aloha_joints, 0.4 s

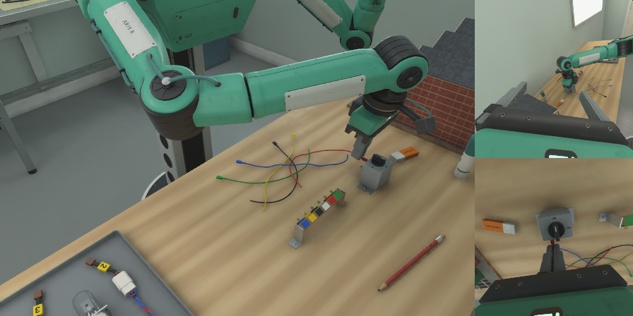R joints 71 10 -72 74 -104 102 55, 622 10 903, -16 1 -99, 9 -100 -2, 3. L joints 30 37 14 137 -102 84 -23, 491 252 1204, 68 -68 -28, -72 -55 -42, 110. Torso joints 630. Camera 929 -536 1377, -61 46 -64, 62 78 -3
[0.515, 0.639, 0.252, 2.396, -1.774, 1.468, -0.406, 1.00, 1.237, 0.169, -1.253, 1.284, -1.823, 1.785, 0.968, 0.02, 0.630]

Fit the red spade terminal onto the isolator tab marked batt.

[0.515, 0.637, 0.248, 2.389, -1.777, 1.466, -0.411, 1.00, 1.250, 0.148, -1.256, 1.223, -1.828, 1.775, 0.928, 0.00, 0.630]
